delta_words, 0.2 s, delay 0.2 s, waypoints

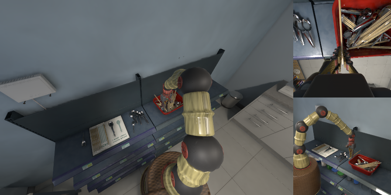R 173 793 580, 1 100 0, 89 -1 46, 5. Base. Camera 957, 0 75 66, 100 0 0

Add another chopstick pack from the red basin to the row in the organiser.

R left 111 down 14 near 57 tipaway 0 close 5 B500499500
